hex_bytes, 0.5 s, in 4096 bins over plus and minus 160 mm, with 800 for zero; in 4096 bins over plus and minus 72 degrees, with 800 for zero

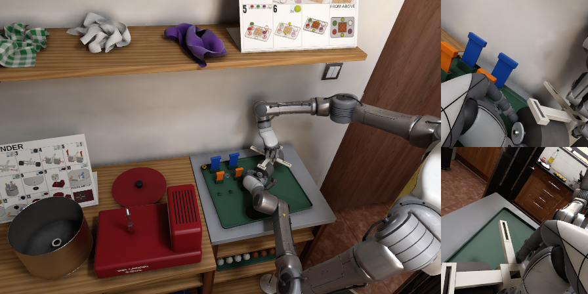R 308 1004 1050, 6 100 1, 37 -1 -93, 18, tips 15 28 133, 17 77 135, 7 48 68, -11 46 60. L 255 1047 969, 49 44 76, 85 -2 -53, 22, tips 14 -24 133, 16 -76 136, 7 -48 68, -11 -47 61. Base. Camera 1915, 5 67 74, 100 -7 0

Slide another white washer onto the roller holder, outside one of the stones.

8037FD801800800800F758008008008008008008008008008008008007C38017A7800800800EB780A7B57FF8058427EE7FF80A7F08018107EF800800800
